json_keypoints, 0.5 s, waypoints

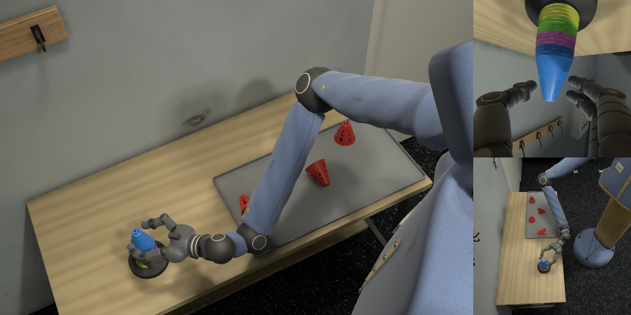R 817 67 152, 92 25 -31, -27 96 -6, 57, tips 0 -41 177, 15 39 178, -15 39 178. Base. Camera 56 487 1570, 39 -45 -80, -82 -57 -8
{"arm": {"points": [706.7, 37.9, 188.9, 827.6, 30.5, 154.3, 806.5, 104.1, 150.0], "thumb": [0.0, -40.5, 176.8], "index": [15.2, 38.8, 177.9], "middle": [-15.2, 38.5, 178.0]}, "base": [0.0, 0.0, 0.000]}

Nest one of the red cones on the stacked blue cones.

{"arm": {"points": [668.4, -24.1, 227.1, 788.4, -22.4, 190.0, 760.1, 44.8, 175.9], "thumb": [0.0, -39.2, 176.8], "index": [15.2, 37.7, 177.9], "middle": [-15.2, 37.5, 178.0]}, "base": [0.0, -0.1, -0.001]}
